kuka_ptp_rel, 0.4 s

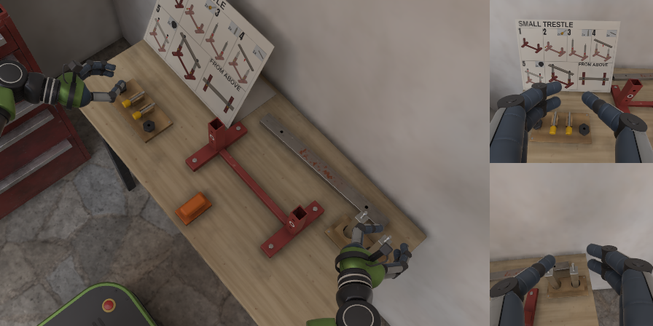R joints 23 15 80 65 -71 33, 719 -338 319, 88 0 -47, 0 -100 0, 42, tips 0 -30 146, 12 29 147, -12 29 147. L joints 42 -8 95 69 -83 12, 527 374 254, 91 3 -41, 0 -100 -7, 27, tips 0 23 145, 12 -21 146, -12 -21 146. Torso joints 841. Base. Camera 297 -332 1270, 30 29 -91, 76 -64 4

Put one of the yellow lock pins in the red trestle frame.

R: PTP_REL {A1 -0.01, A2 0.18, A3 -1.35, A4 0.36, A5 0.47, A6 -1.11}
R: GRIP(42.3)
L: PTP_REL {A1 -0.15, A2 0.30, A3 -1.38, A4 0.11, A5 0.51, A6 -0.94}
L: GRIP(27.3)
SET_torso({t1 -29.8})
